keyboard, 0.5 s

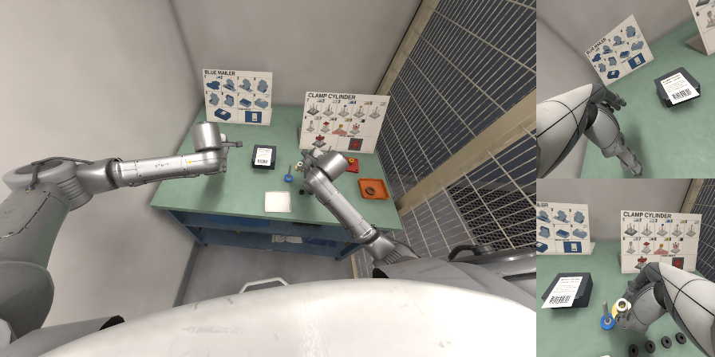R 144 599 498, -46 87 21, 47 4 88, 16, tips 15 27 135, 17 70 135, 7 48 70, -11 46 62. L -173 548 494, 0 100 0, 16 0 -99, 104, tips 9 10 133, 25 -112 135, 6 -113 135, -11 -113 131. Base. Camera 756, 0 82 58, 100 0 0

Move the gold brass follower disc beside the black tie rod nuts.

R> d16 f31 s28 k4 j2 x15 thumb 0 -3 0 index 0 1 0 middle 0 -1 4 ring 0 -2 5
